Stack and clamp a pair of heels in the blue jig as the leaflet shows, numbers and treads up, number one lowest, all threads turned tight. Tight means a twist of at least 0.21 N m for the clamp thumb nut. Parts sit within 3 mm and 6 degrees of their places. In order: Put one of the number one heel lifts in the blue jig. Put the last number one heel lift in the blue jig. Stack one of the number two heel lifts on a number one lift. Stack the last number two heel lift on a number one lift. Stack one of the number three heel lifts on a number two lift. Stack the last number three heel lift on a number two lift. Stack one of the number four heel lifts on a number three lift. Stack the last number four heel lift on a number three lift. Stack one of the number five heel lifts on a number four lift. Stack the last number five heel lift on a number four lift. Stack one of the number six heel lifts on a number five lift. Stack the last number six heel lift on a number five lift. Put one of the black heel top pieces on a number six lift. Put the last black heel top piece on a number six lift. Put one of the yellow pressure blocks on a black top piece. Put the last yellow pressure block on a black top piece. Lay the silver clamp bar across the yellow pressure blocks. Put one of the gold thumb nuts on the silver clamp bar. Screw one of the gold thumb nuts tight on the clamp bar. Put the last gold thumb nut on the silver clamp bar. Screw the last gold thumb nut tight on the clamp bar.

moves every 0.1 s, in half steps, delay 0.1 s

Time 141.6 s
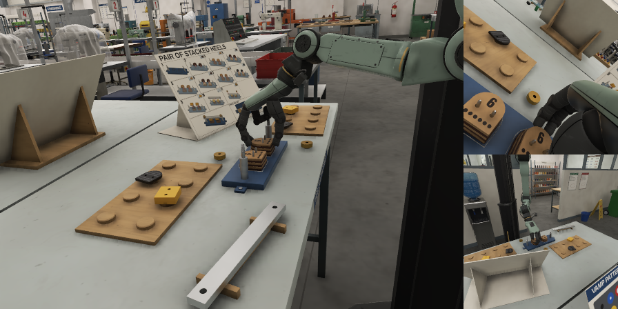C522 R514581471500600500406500533053t519521649i531592650m508593649r486552567e603524404

Rt500496500i499504500m500504500
Ri500503500m500502500r500500501
Ri500501500r500498505
Rr500499506
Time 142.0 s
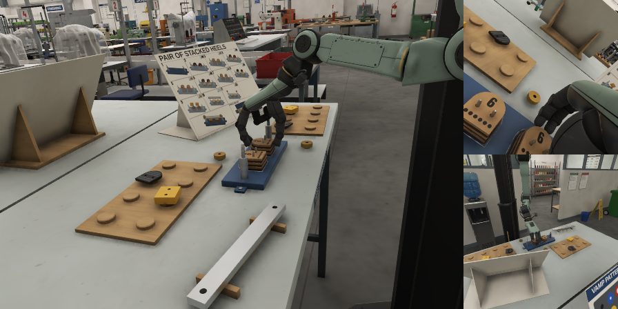C522 R514581471500600500406500533060t519517649i531596650m508596649r486552568e603524404

Rr500499506
Rr501499506
Rr501498505
Rr501498504
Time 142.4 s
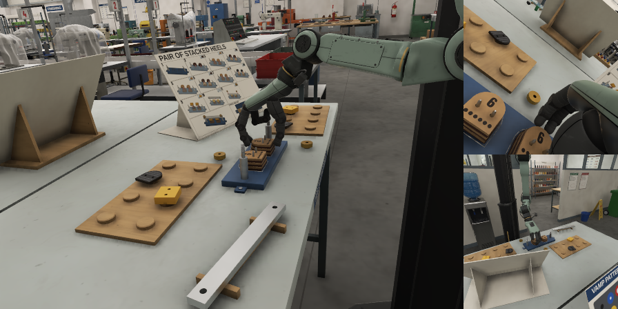C522 R514581471500600500406500533060t519517649i531596650m508596649r486550575e603524404

R498496499500502500500t500498500i500501500m500502500
R489478495500508500500t500495500i500505500m500505500
R475462492500516500500r500500501
R451464483500522500500
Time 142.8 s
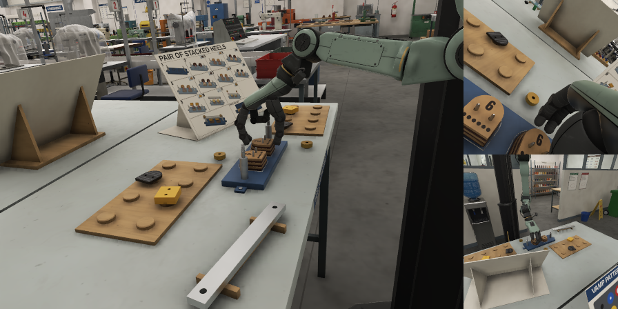C522 R513579471500600500406500535063t519515649i531597650m508598649r487548579e604524404

R428474475500526500500
R417484471500530500500
R412494466500530500500
R412498462500530500500
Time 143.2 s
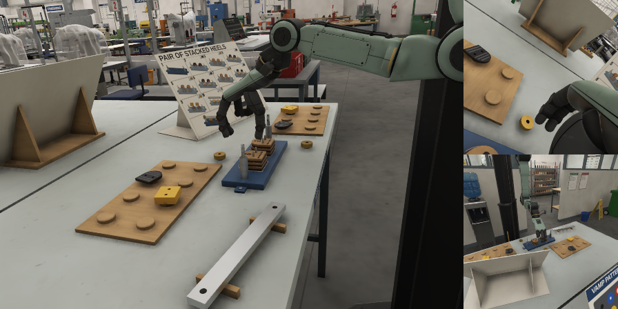C522 R499573466501600500415501553070t519512649i531601650m508601649r487548580e600524410

R413498458499534502500
R414500456499536502500
R413500454499540502500
R413498454499544502500
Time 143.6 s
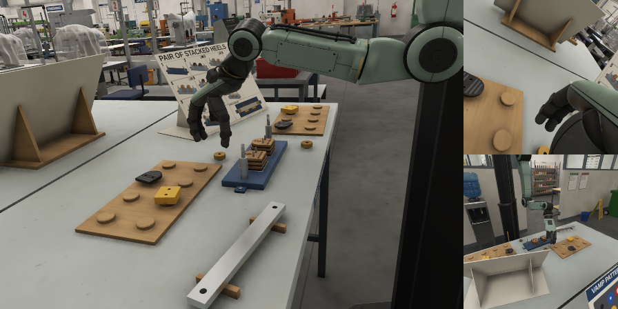C522 R480573457501600500432501573070t519512649i531601650m508601649r487548580e586524417

R415496455500548500500
R421496457498548499500
R423498460498548499500
R434504467500544500500
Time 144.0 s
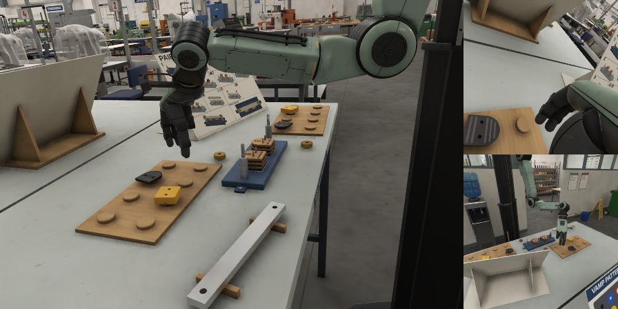C522 R461573447500600500463501593070t519512649i531601650m508601649r487548580e562520416

R447510473500538500500
R458518477499534502500
R473524486499526502500
R487526494500516500500
